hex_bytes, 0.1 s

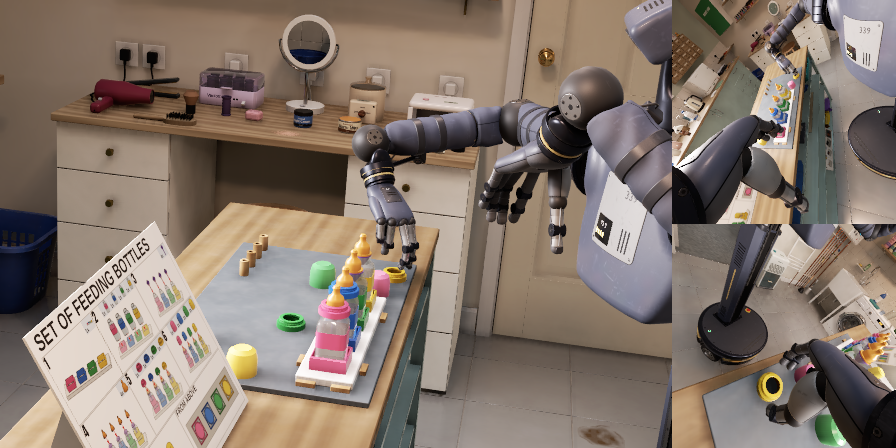R 166 726 2017, 0 100 0, 45 0 -89, 62, tips 15 8 124, 23 85 125, 6 85 125, -9 40 66, -22 39 60. L 285 442 1362, 0 100 0, 36 0 -93, 96, tips 15 12 123, 21 -106 124, 4 -106 125, -13 -107 122, -28 -104 102. Camera 784, 2 32 95, 100 -7 0

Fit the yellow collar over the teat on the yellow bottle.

7FC7FD8098008008005BC800800800800800800800800800800800800800800800800800800800800800000800800800800800800800800800800800800800800800
